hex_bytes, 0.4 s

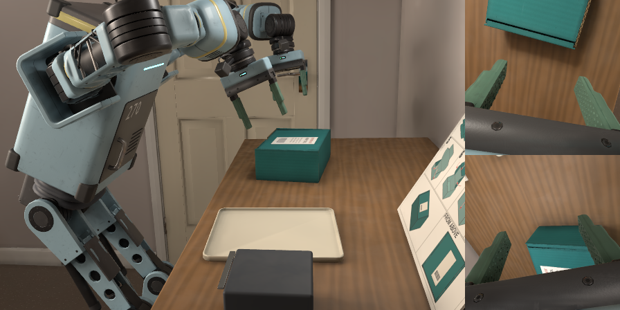R 64 205 1082, 36 93 -11, -88 38 28, 80. L 162 210 1448, 10 96 -26, -95 17 27, 80. Base. Camera 390, -1 26 97, 100 5 0

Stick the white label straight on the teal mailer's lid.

80080080080080080045E6F78127668007CE800458800800800
